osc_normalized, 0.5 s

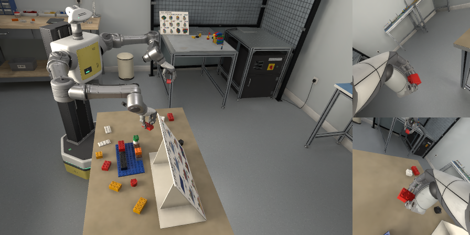R 720 -281 79, 0 -1 -100, 25 97 0, 25, tips 15 30 134, 25 71 135, 5 71 134, -11 45 62. L 625 254 97, 0 0 -100, -92 -39 0, 25, tips 15 -29 133, 26 -70 135, 7 -70 135, -11 -47 60. Base. Camera 1192 -1178 884, -26 76 -59, 93 37 7

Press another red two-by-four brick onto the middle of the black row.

[-0.071, -0.704, 0.170, 0.001, 0.002, -0.504, 0.80, -0.007, -0.003, -0.004, 0.000, 0.000, 0.000, 0.000, 0.000, 0.000, 0.000, 0.013, -0.004, -0.001, -0.002, 0.001, 0.000, 0.000, 0.000, 0.81, 0.000, 0.000, 0.000, 0.000, 0.000, 0.000, 0.000, 0.000, 0.000, 0.000, 0.000, 0.000, 0.000, 0.000, 0.000]
